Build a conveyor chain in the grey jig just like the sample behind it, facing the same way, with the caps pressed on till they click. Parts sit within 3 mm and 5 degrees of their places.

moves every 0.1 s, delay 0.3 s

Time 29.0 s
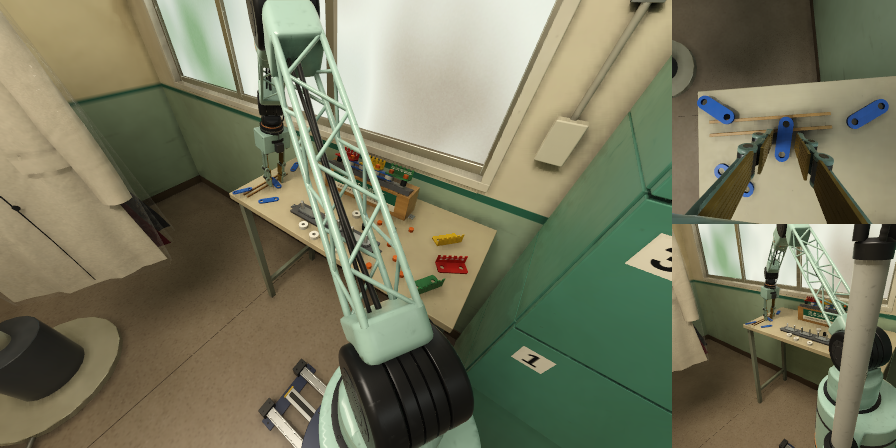C543 R431661502487599507577505563044e474509405

hold
hold
hold
hold
hold
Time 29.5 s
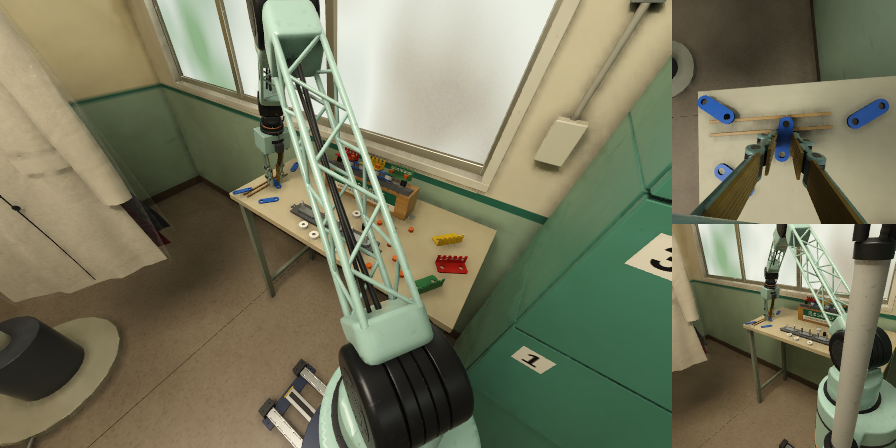C543 R431661502487599507577505563027e475509405

R501487499500499500500
R503474497500498499500
R511463487499498498500
R520465477498497498500
R529474466498496498500
R535484460498496497500
R537495457497496497500
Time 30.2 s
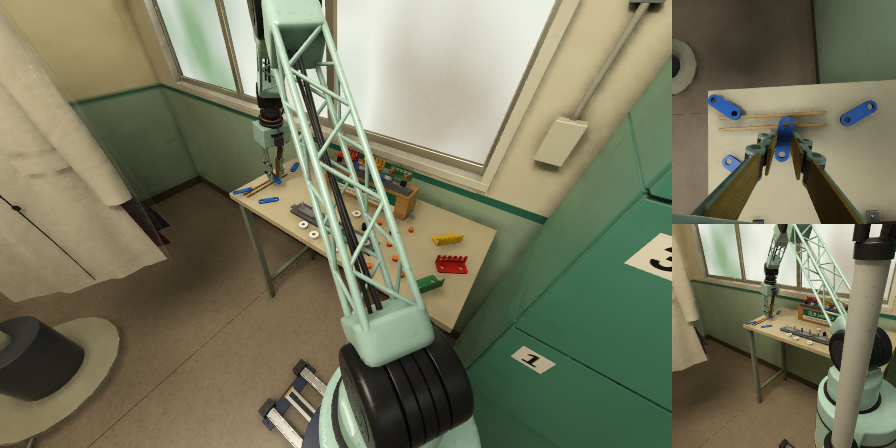C543 R433653500488599508576504565027e476503401

R537498456496496496500
R537500456496496496500
R537501457496497496500
R538501457496497496500
R537500457497496496500
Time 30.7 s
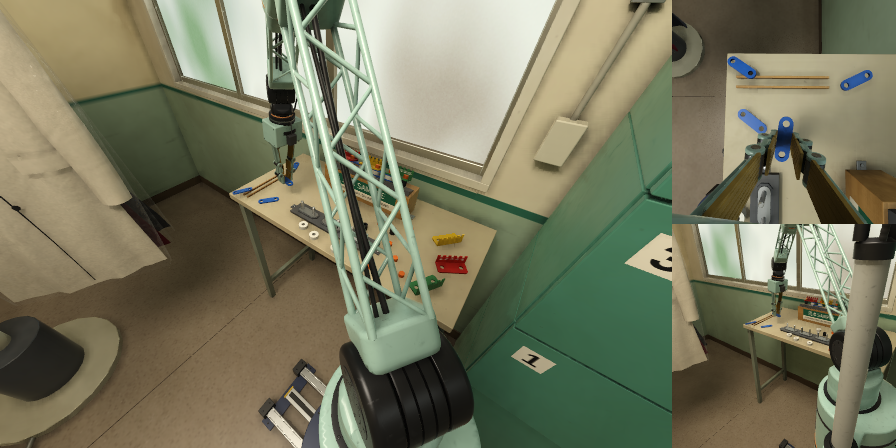C543 R449645479490599506571502570027e485486387

R537500456497496496500
R537500456497496496500
R536502457497496496500
R534503460497497496500
R528505468497498496500
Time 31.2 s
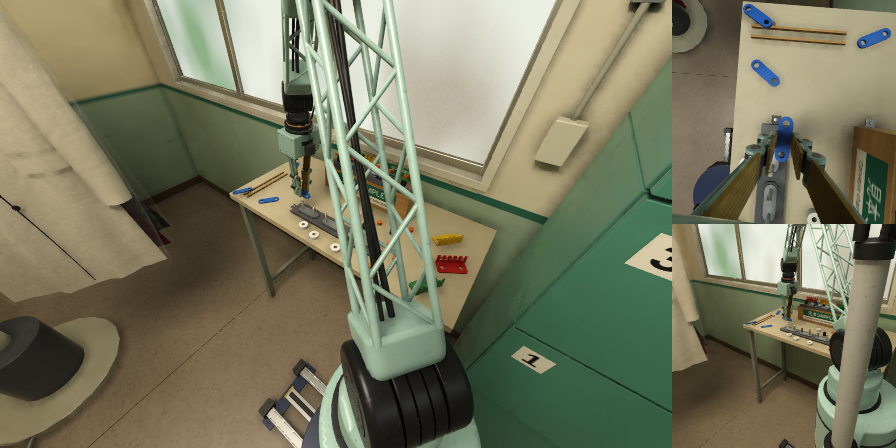C543 R468645457495600504567501574027e494475376

R519506478497498497500
R509504489
hold
hold
hold
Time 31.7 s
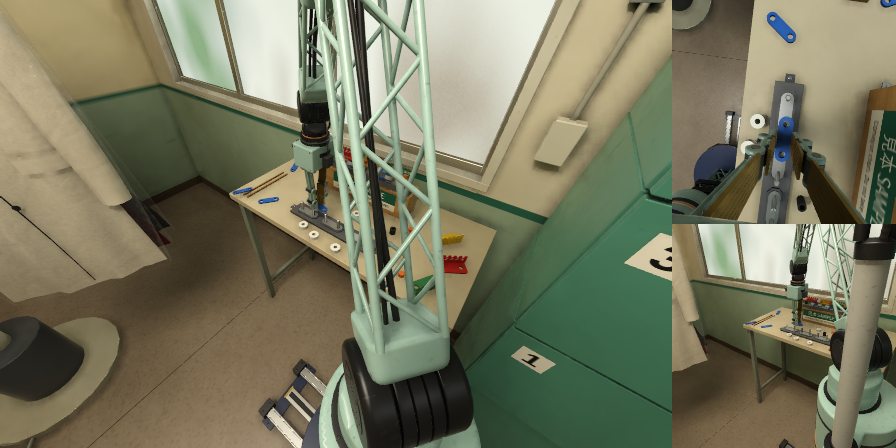C543 R483647439498600502563500578027e500468368

R500504500
R501506500
R501508500
R501508500
R500512500
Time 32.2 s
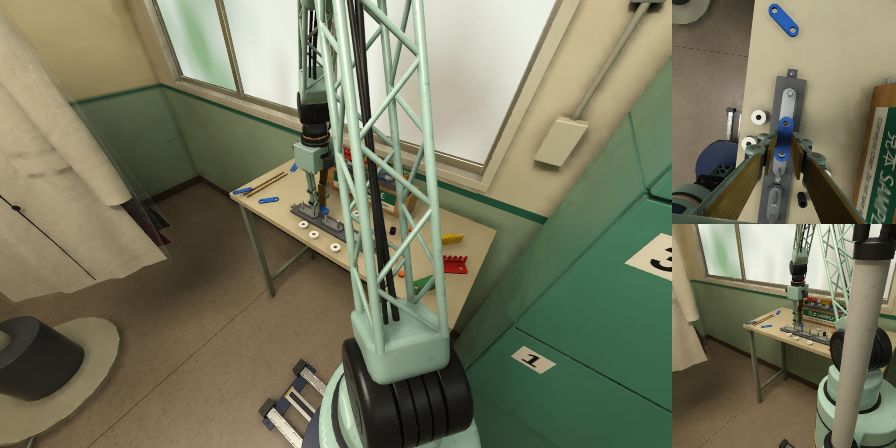C543 R484647438500600500562500578027e500469369

R500516500
R500518500
R500517500
R500512500
R500506500
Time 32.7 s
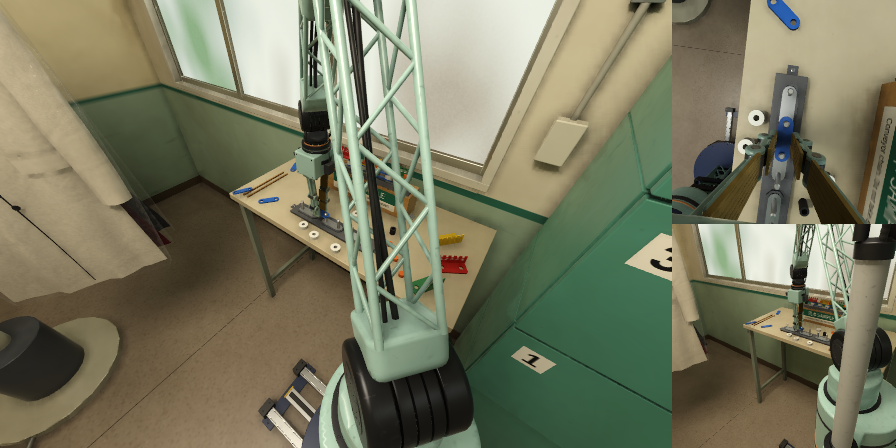C543 R485653438500600500563500578027e499471373

R500502500
hold
hold
R500501500500500500514
R500501500500500499511
hold
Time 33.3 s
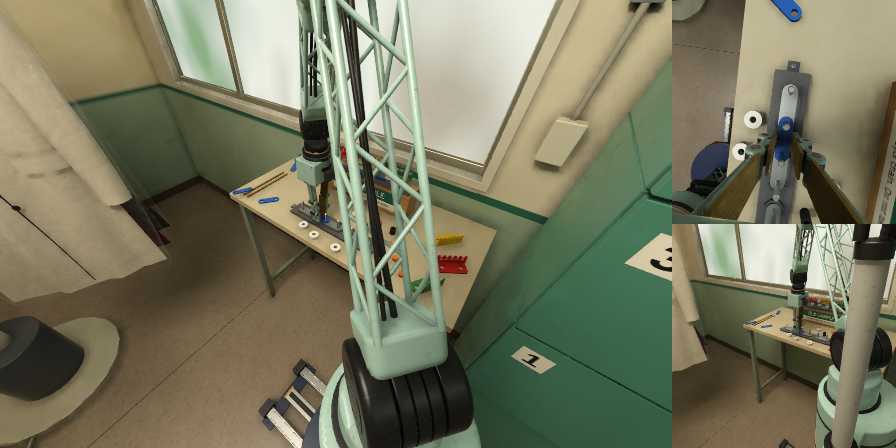C543 R485659438500600500562500578027e498474376

hold
hold
hold
hold
hold
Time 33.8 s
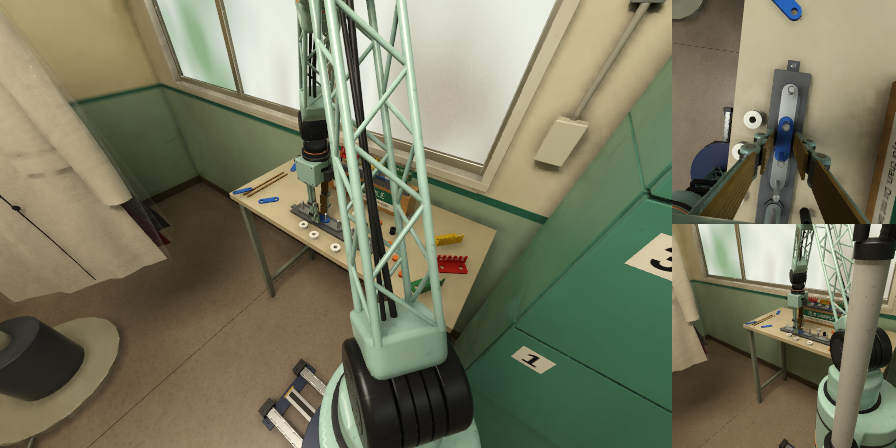C543 R485659438501600500563500578038e498474376

R500489500
R499476501
R493465504500496500500
R485465508500491500506
R473475515499486500500
R463486521499483500500
R457498525499482500500
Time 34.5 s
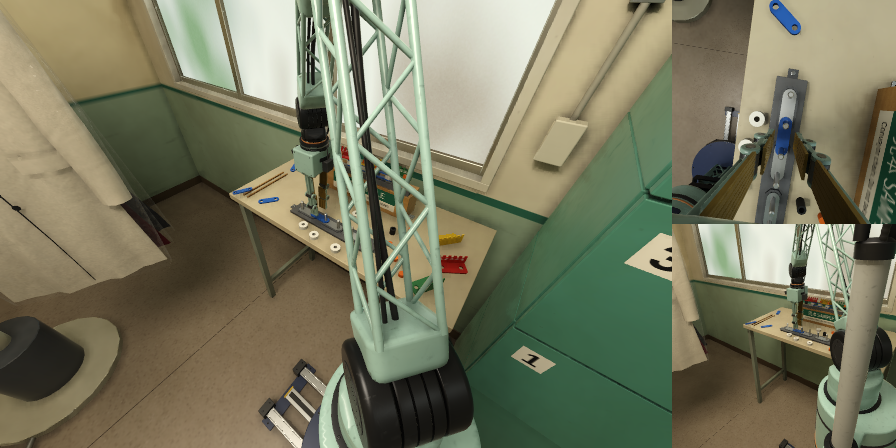C543 R483649439500600500560499580038e499470371

R456500525500482500500
R456500525500482501500
R456501525501481502500
R456501525501481502500
R457502524501482501500
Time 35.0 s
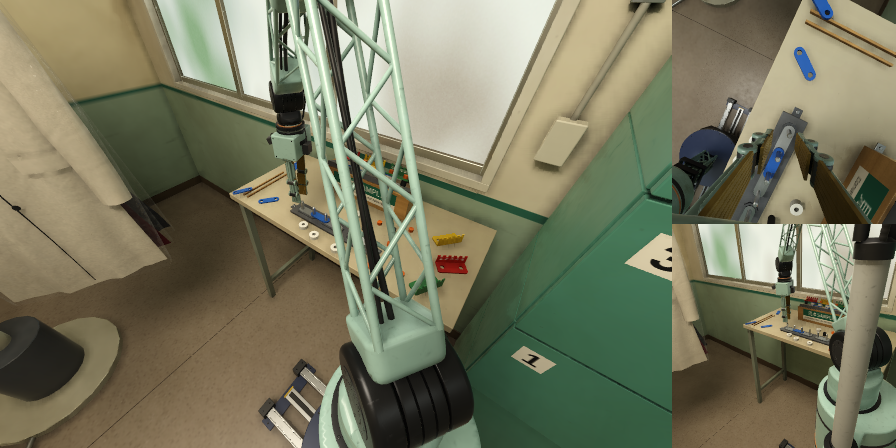C543 R463643450502600499533500595044e490473372

R457504525501482501500
R458507524501482502500
R461513523501482502500
R465519520501483502500
R476522513502487502500
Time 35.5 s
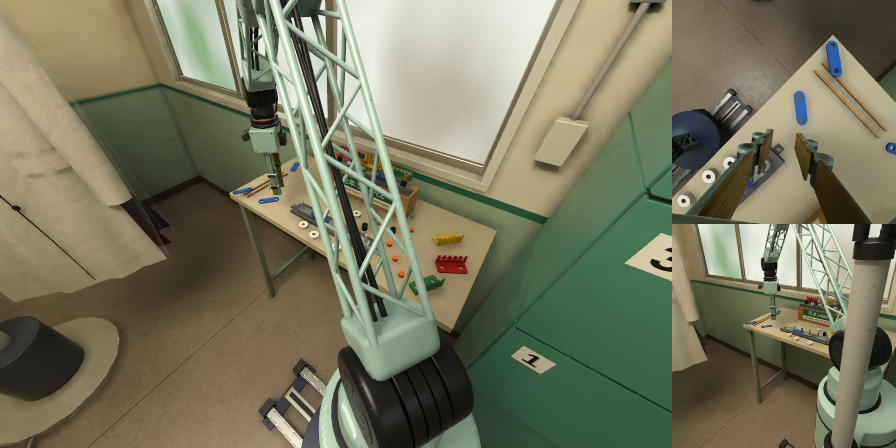C543 R441644464502600499499501600044e477483380

R489520506502491502500
R497512502
hold
R500500499501500501500
hold
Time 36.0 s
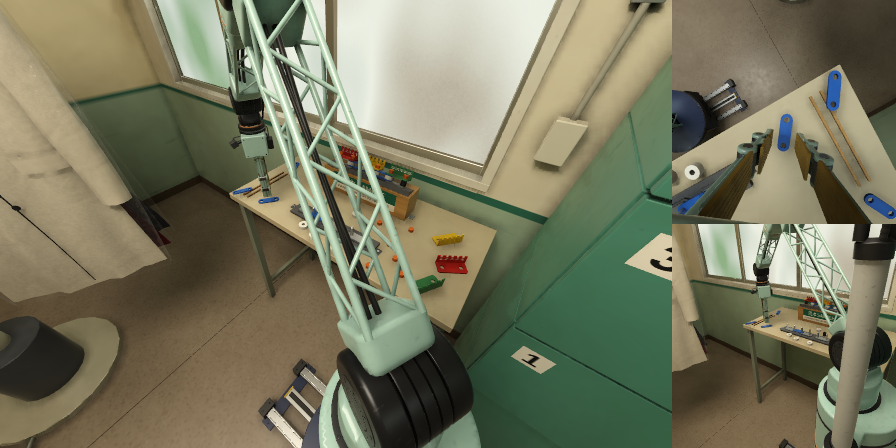C543 R428653471501600499476501597044e468494388

R500500500
hold
hold
R501500500
hold
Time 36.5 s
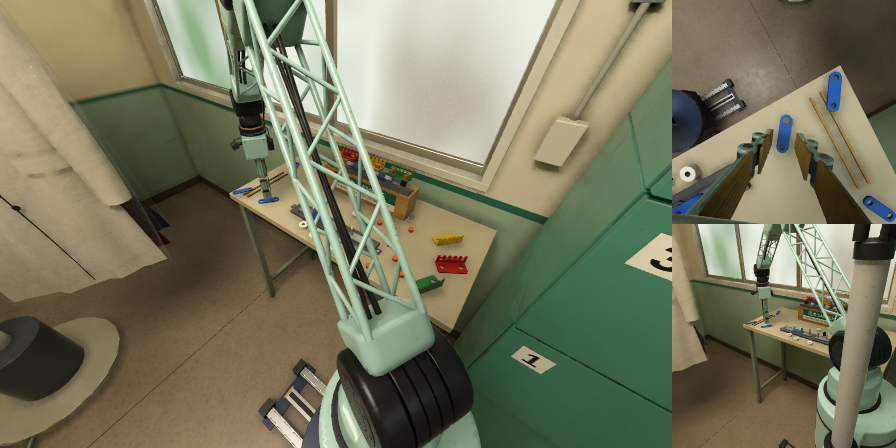C543 R428653471500600500475500597044e468494388

hold
hold
R499511501
R498522501
R498527501
R500520499
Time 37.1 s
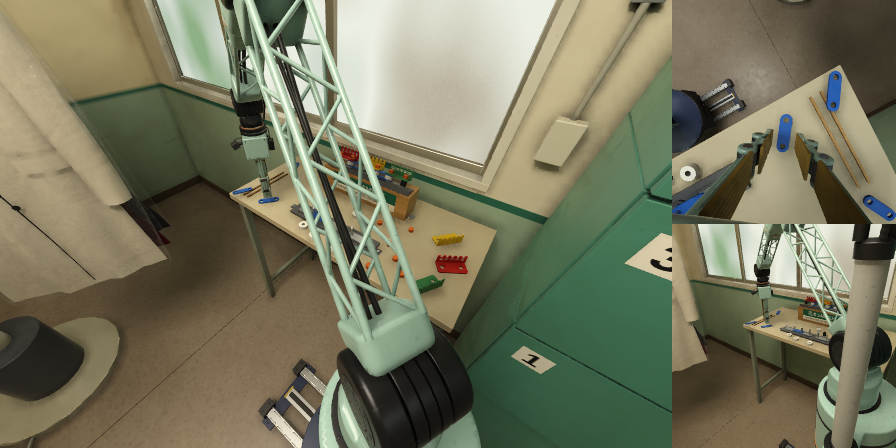C543 R429653471500600500475500597044e468493388

R500510500
hold
hold
R500500499500500500471
hold
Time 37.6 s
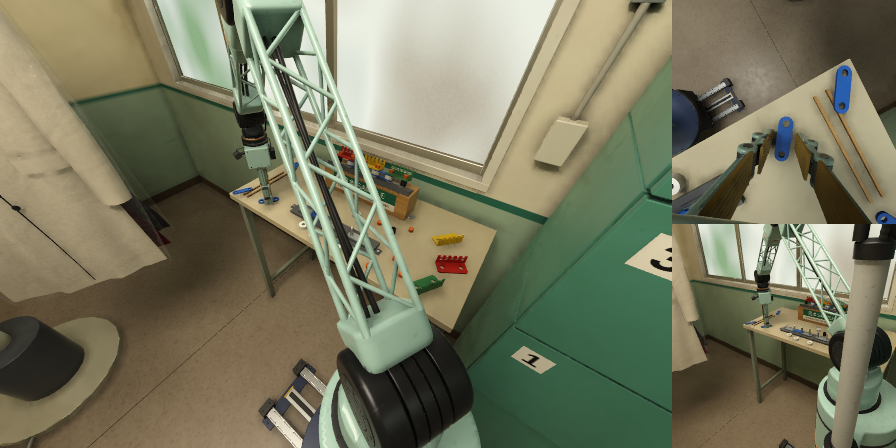C543 R428663471500600500475500597044e466499392

hold
hold
hold
hold
hold
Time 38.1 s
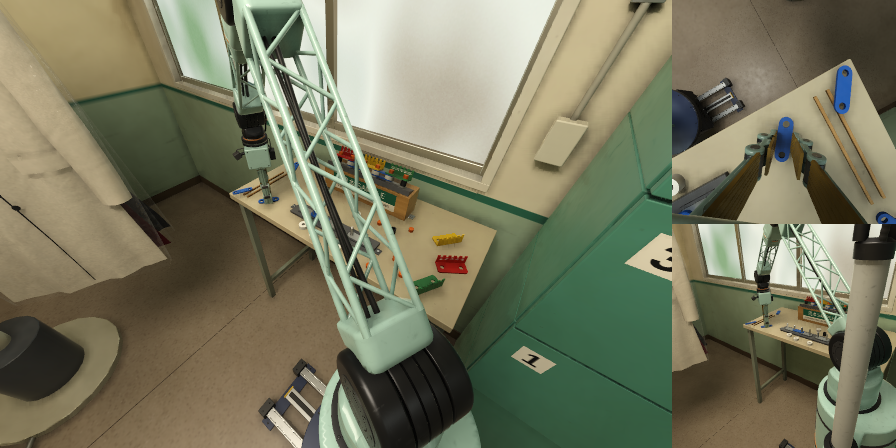C543 R428663471500600500475500597028e466499392

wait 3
R500501500
hold
hold
R501488500500502500500
R503473498500505500500
R513461491500510500500
R522461486500512500500
R525472485499511500500
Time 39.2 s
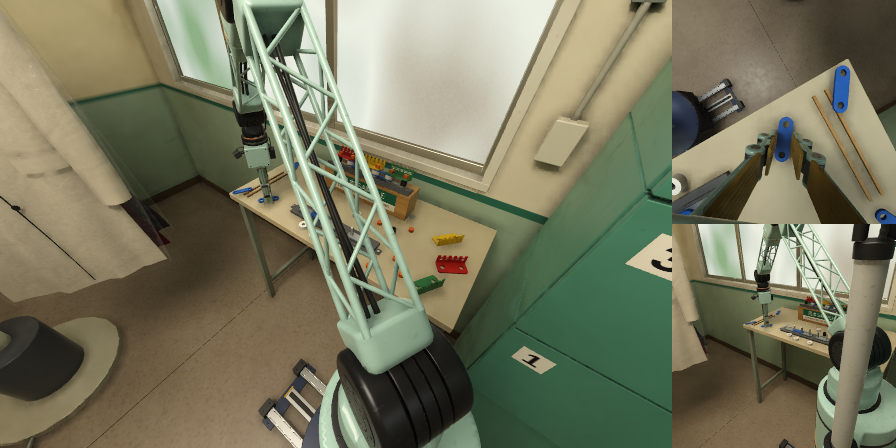C543 R429660471500600500477500597027e467498391

R522484487498508499500
R513496493498504499500
hold
R500500500
hold
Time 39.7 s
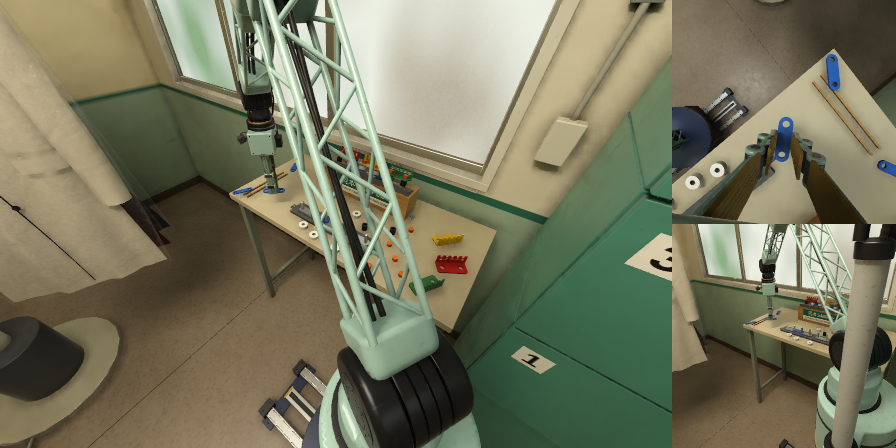C543 R438646464499600501495499600027e475485381

R502500498
R511499493500503500500
R522497486500507500500
R535497478500511500500
R544498472500513500500
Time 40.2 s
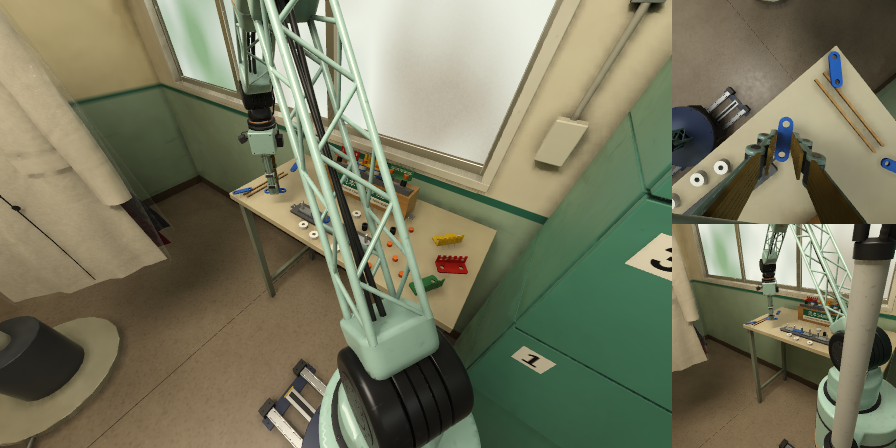C543 R439646464500600500495500600027e475484381

R548499470499514500500
R549499469499514499500
R548499470498514498500
R548500469498514498500
R548499470498514498500
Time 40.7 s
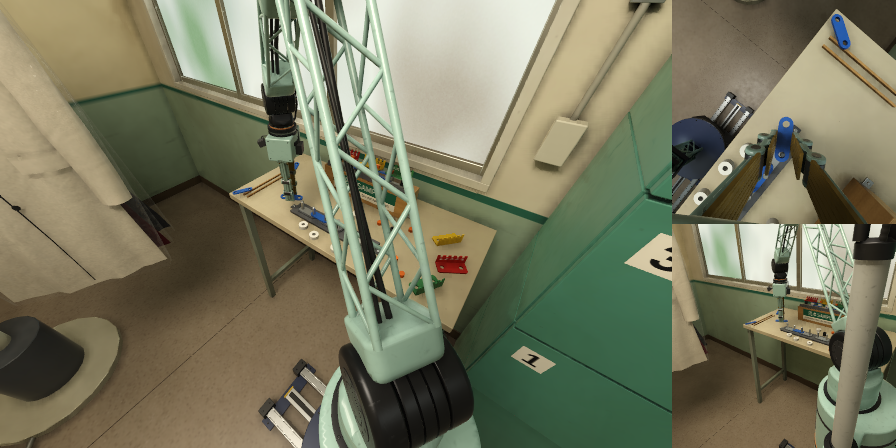C543 R459645451498600502517499599027e486475374

R548500470498514499500
R549500469498515498500
R548500470498514498500
R547501470499514498500
R545502473499513498500
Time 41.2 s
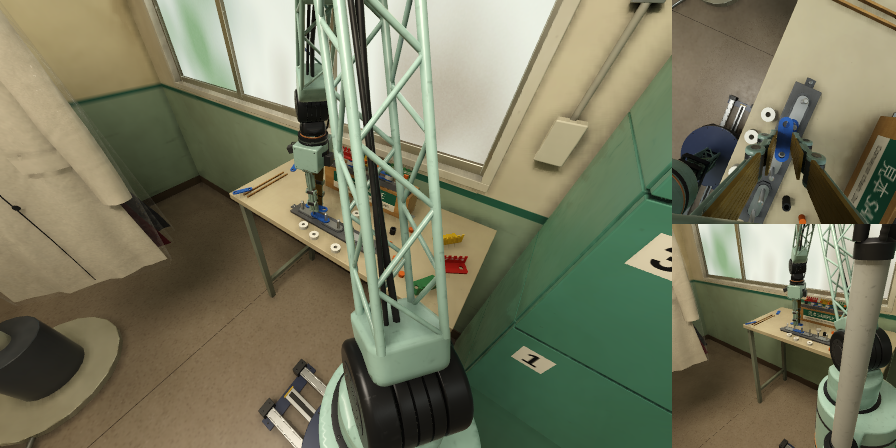C543 R484645434498600501541500591027e500466365

R535504478499511498500
R524504485498507498500
R511504493498504498500
R504502498
hold
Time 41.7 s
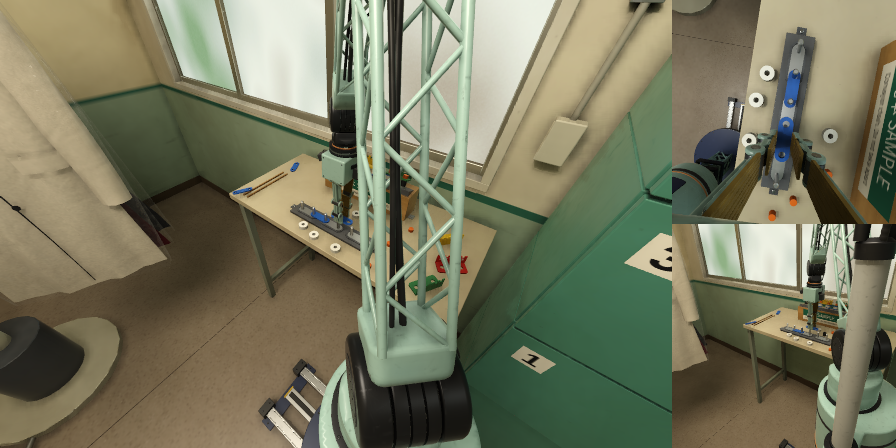C543 R506646420498600502561500579027e512461358

hold
R500503500
R501506500
R501508500
R500508500
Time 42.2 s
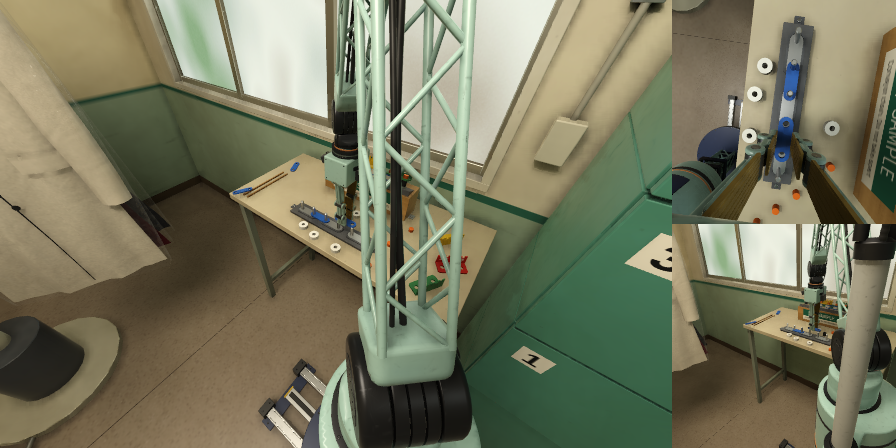C543 R508647419500600500563500578027e513461358

R500511500500500499500
R500515500
R500518500
R500517500
R500512500
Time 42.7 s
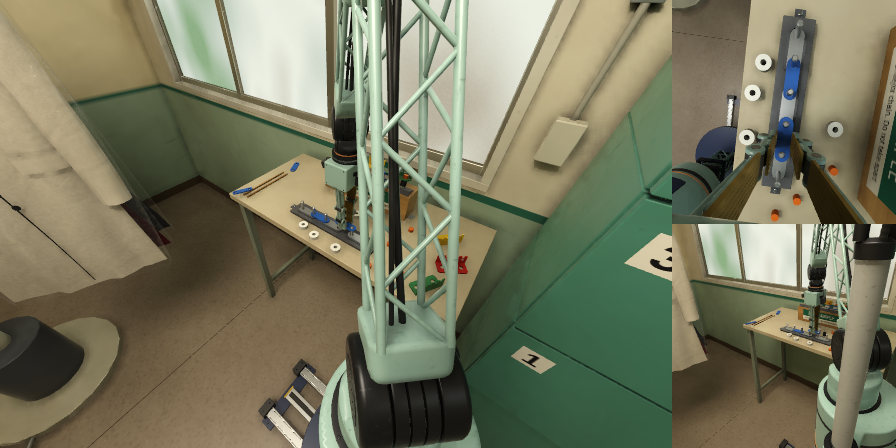C543 R508652419500600500563500578027e513463362

R500507500
hold
hold
R500501501500500500514
R500501500500500500511
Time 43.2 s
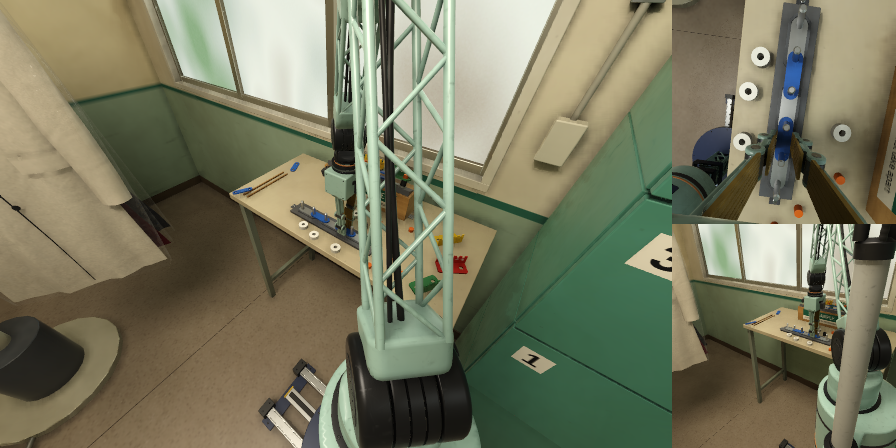C543 R508658419500600500563500578027e512467368

hold
R500500500
hold
hold
hold
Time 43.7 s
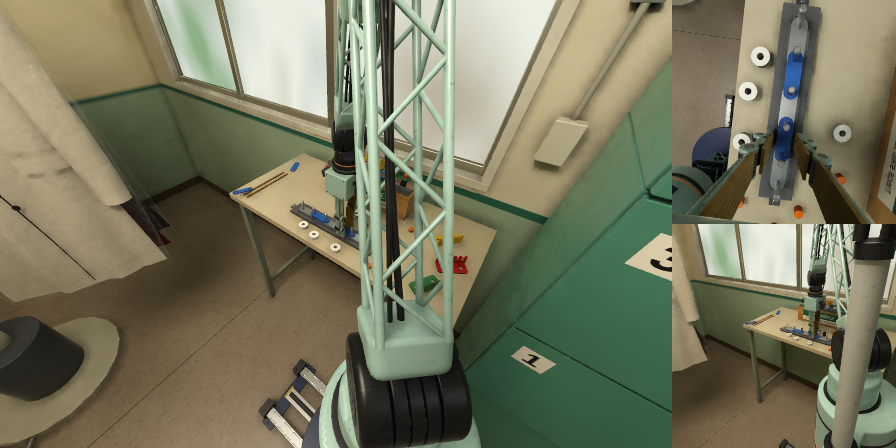C543 R508659419500600500563500578038e512467369

hold
R500487500
R501474502
R505463510
R510465522500500500514
R517476535499500500500
R521491545
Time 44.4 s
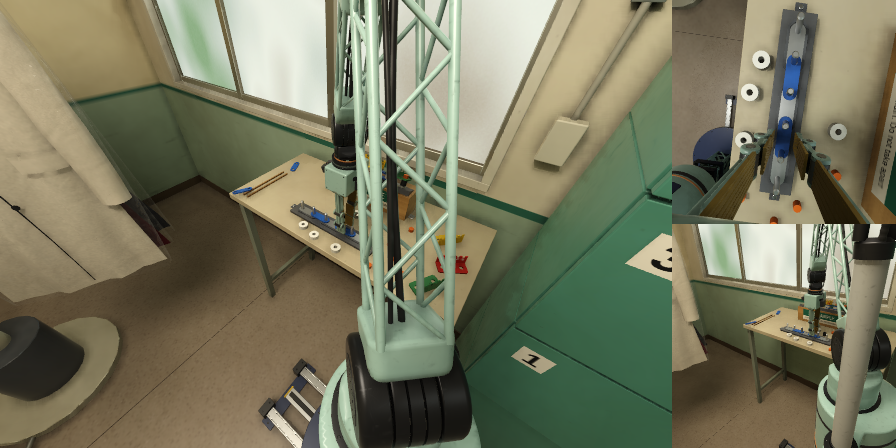C543 R508653420500600500563500578038e513464364

R523510549
R520519543
R514525529
R507524514
R502515504
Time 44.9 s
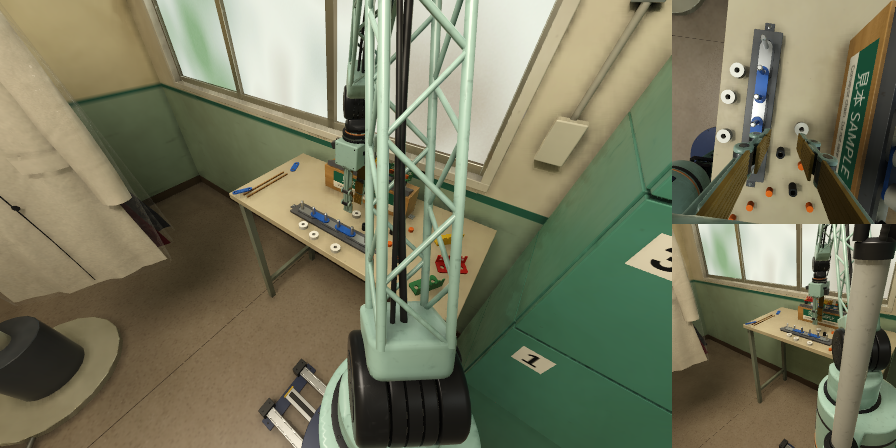C543 R517644437500600499563501578052e518466366

hold
hold
hold
R500512500
R499522499
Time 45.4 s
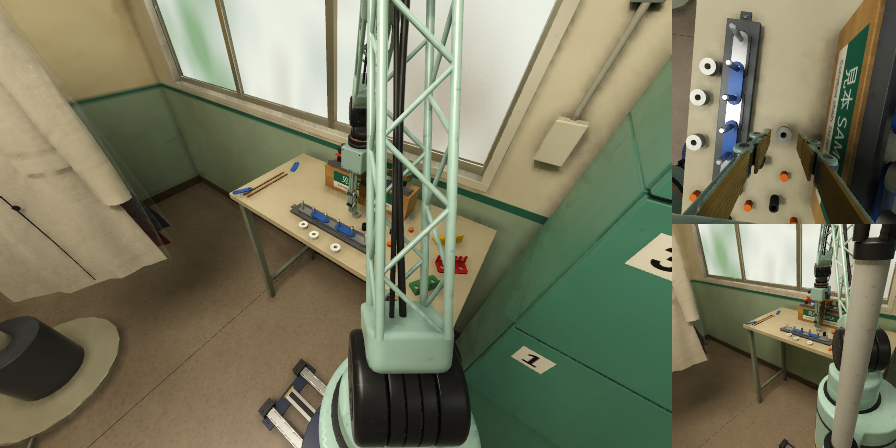C543 R521653445500600499563501578052e520473377

R499525500
R500518499
R500509500
R500503500
hold
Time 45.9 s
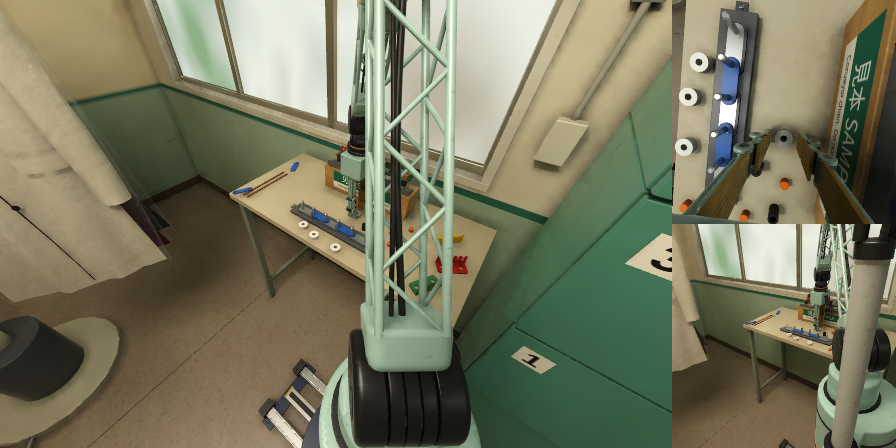C543 R520660445500600499563500578052e520476381

R500501500500500500470
hold
R500500500
hold
hold
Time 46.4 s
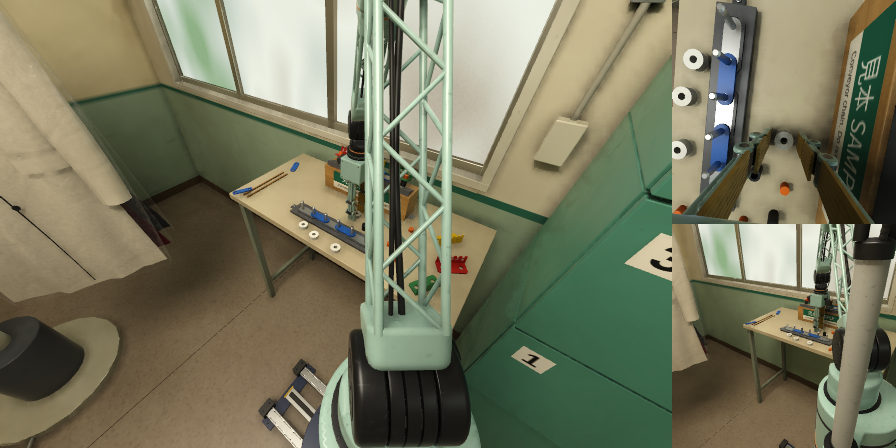C543 R520662445500600500563500578052e520477383

hold
hold
hold
R500489500
R499477498
R494464493
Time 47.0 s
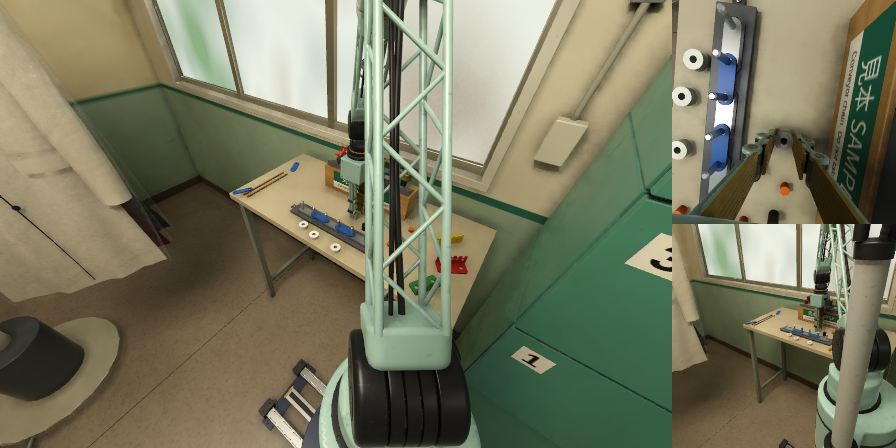C543 R520662445500600500563500578033e520477383

R488462487
R480469476
R473480468
R469492464
R470499465
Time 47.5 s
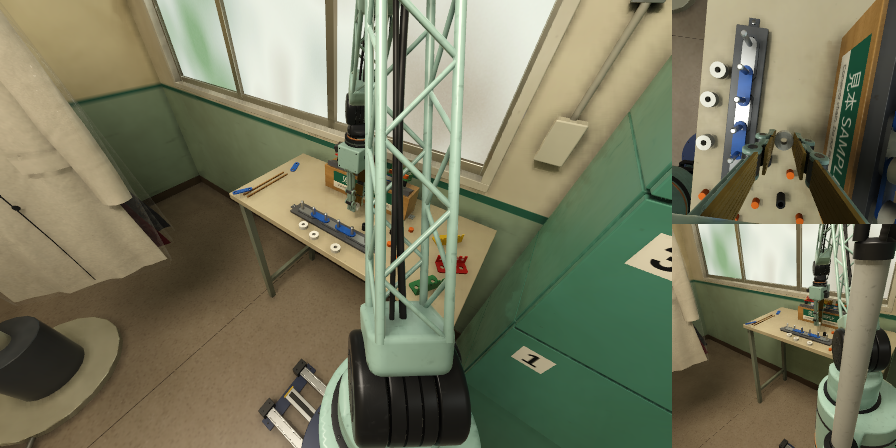C543 R518650442500600501563499578033e519470372

R477505473
R485507482
R492505491
hold
hold
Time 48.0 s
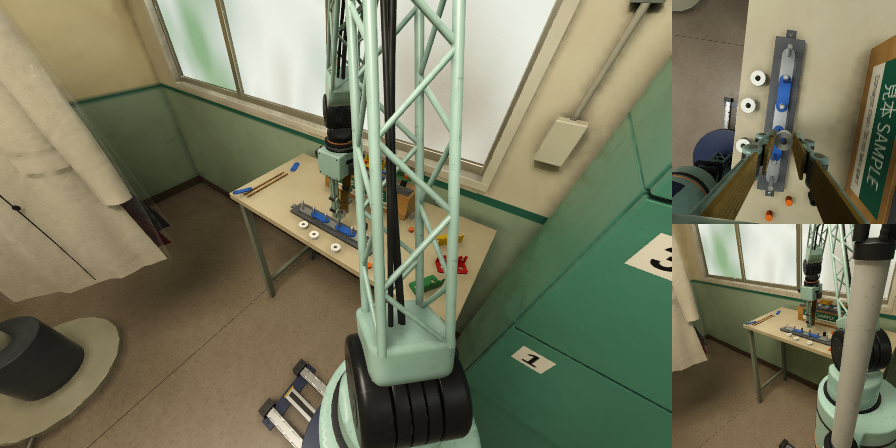C543 R503645425502600501563498578033e510462360

R501501501500500501500
hold
hold
R500503500
R500506499
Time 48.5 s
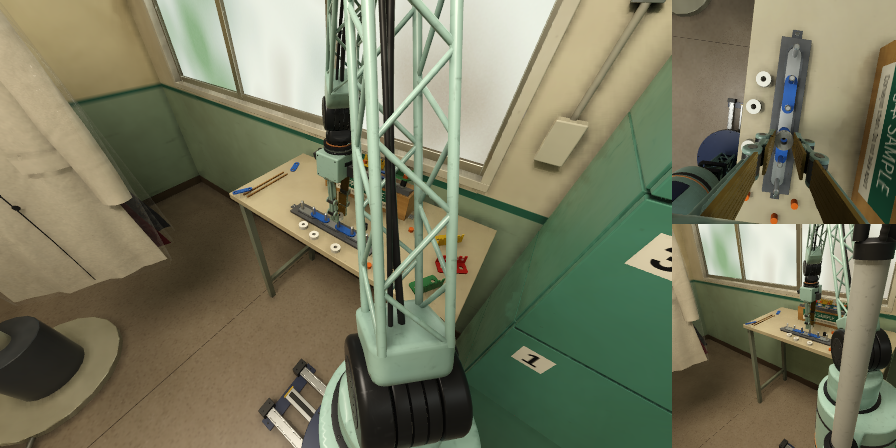C543 R502646424500600500563500578033e510463360

R500508500
R500509500
R500517500
R500524500
R500520500
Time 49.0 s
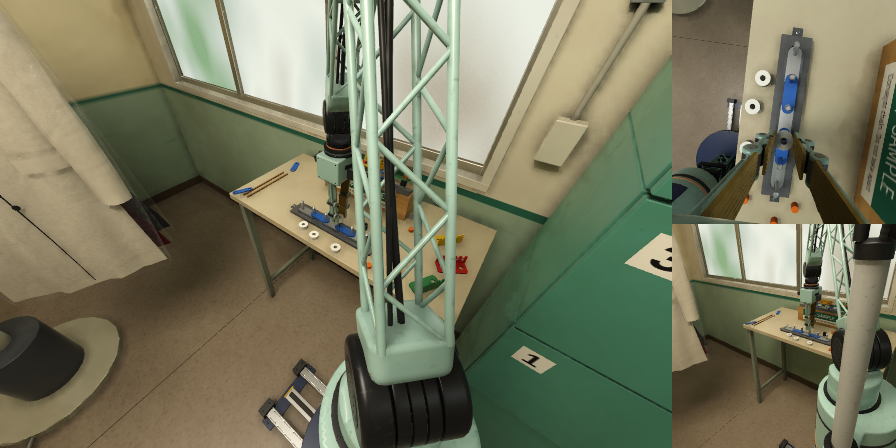C543 R502649424500600500563500578033e510463362

R500509499
R500501499
hold
hold
hold
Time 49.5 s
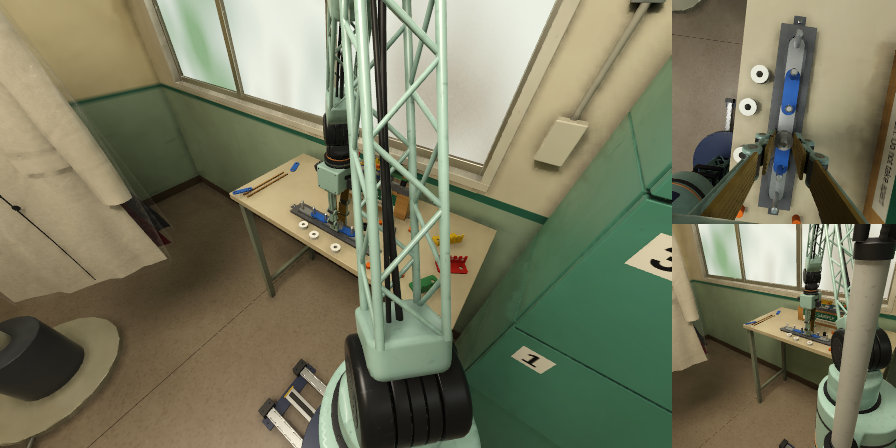C543 R502657424500600500563500578033e509468369

R500500500500500500514
R500500500500500500511
hold
hold
hold
hold
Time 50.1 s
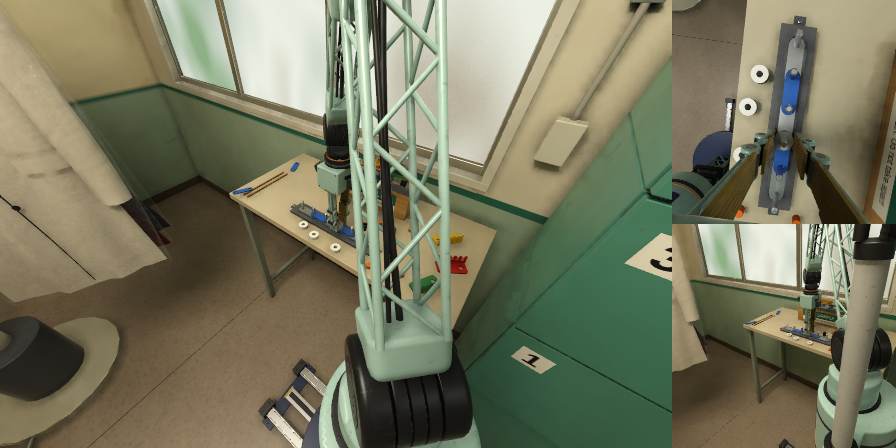C543 R502657424500600500563500578043e509468369

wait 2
R500490500
R500479498
R499469490
R498470480500500500507
R496480466
R495493457
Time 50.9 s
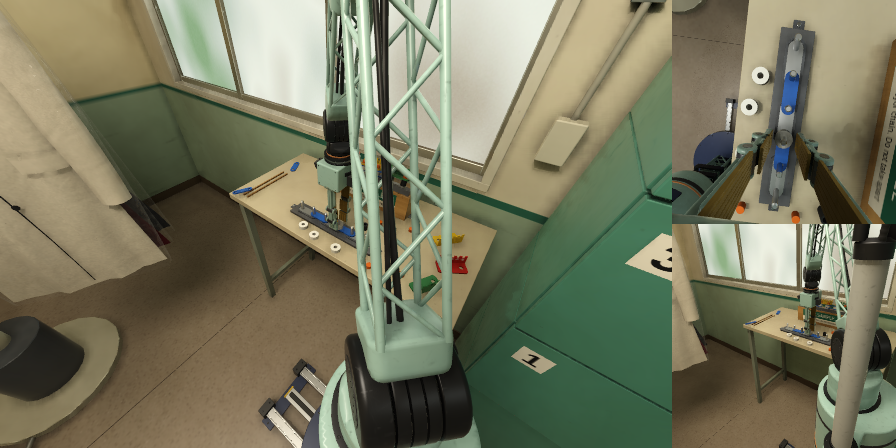C543 R502653423500600500563500578045e509465365

R495509457
R496518462
R497522478
R498519489498500500500
R500512497
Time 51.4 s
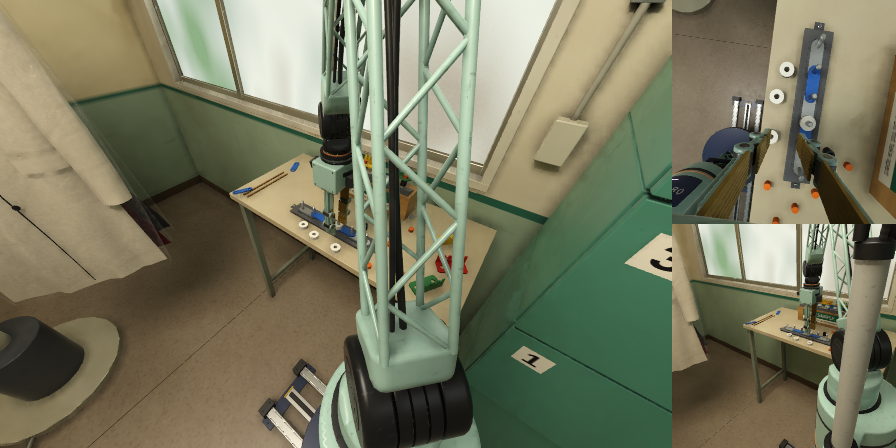C543 R500645407500600502563499578052e509457350

hold
hold
hold
R499511501
R499521501
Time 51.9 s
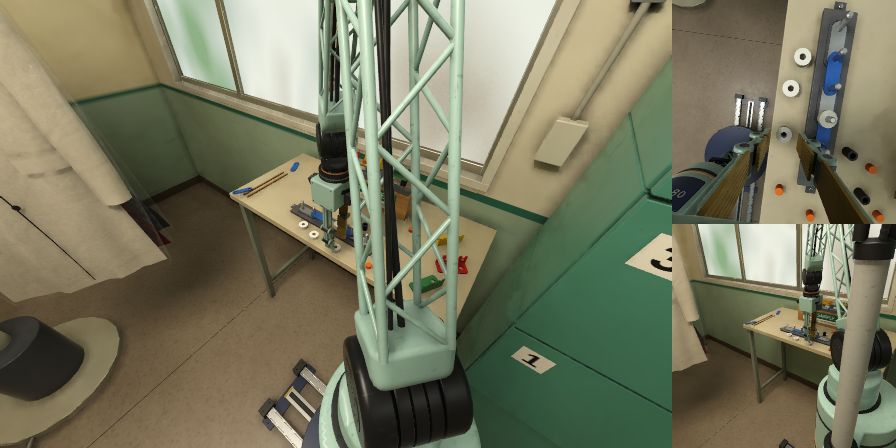C543 R499653400500600500563500578052e507460354

R499525501
R500518499
R500510500
hold
hold
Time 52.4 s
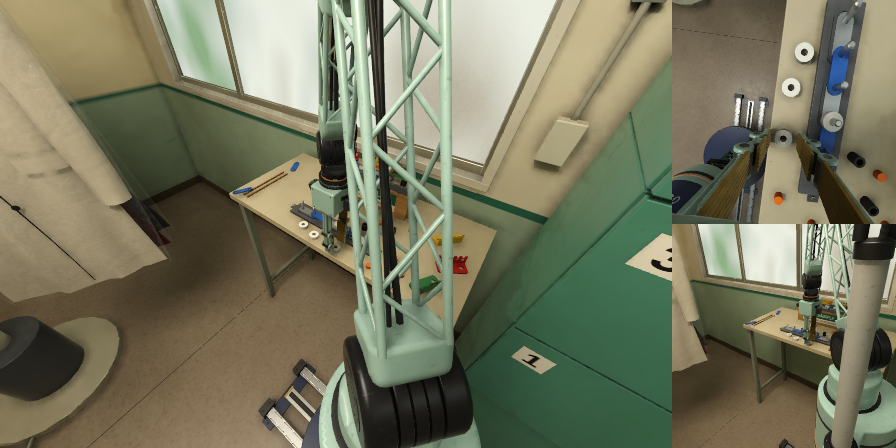C543 R499660400500600499563500578052e506464362

R500499500500500500471
hold
hold
hold
hold
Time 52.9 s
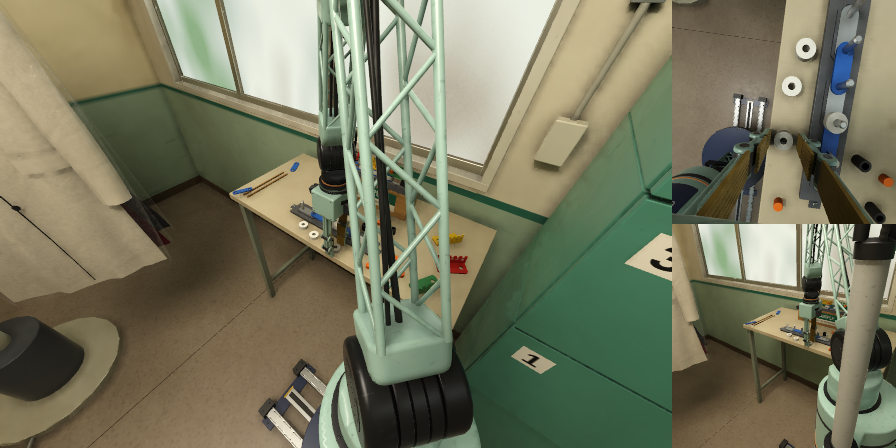C543 R499662400500600500563500578051e505465364

hold
hold
hold
R500488500
R501474502
R507460506
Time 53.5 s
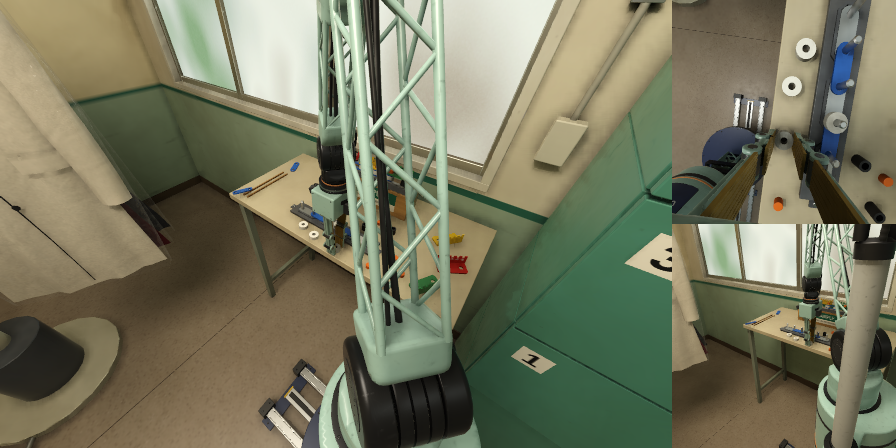C543 R499662400500600500563500578033e505465364

R515459514500500500500
R525470523
R532487531
R529501529
R520506520
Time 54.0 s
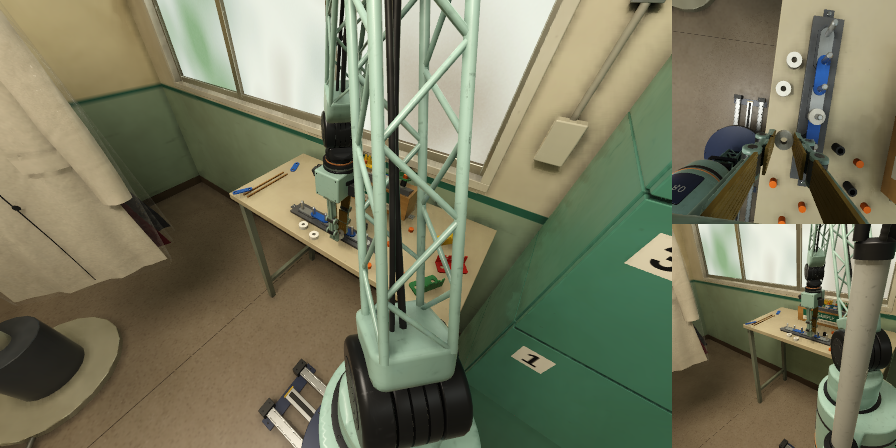C543 R503646405499600501563500578033e510458351

R510506510
R504503503
hold
hold
R501503500
